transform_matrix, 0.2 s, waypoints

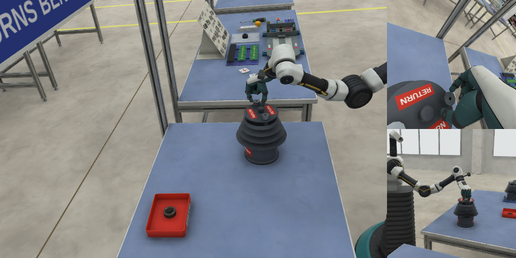R 589 -439 224, -1 1 -100, 43 -90 -1, 22, tips 16 21 124, 15 73 125, 7 43 68, -10 41 60, -22 39 54. Base. Camera 1152 620 923, -22 -80 -56, -93 34 -12
matrix: 0.902 0.432 -0.008 0.589 0.432 -0.902 0.005 -0.439 -0.005 -0.008 -1.000 0.224; gripper: 0.022; thumb: 0.016 0.021 0.124; index: 0.015 0.073 0.125; middle: 0.007 0.043 0.068; ring: -0.010 0.041 0.060; little: -0.022 0.039 0.054
base: 0.000 0.000 0.000

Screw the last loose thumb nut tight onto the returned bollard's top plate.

matrix: 0.171 0.985 -0.006 0.589 0.985 -0.171 0.005 -0.440 0.004 -0.007 -1.000 0.225; gripper: 0.023; thumb: 0.016 0.020 0.124; index: 0.015 0.074 0.125; middle: 0.007 0.044 0.073; ring: -0.010 0.040 0.064; little: -0.021 0.039 0.058
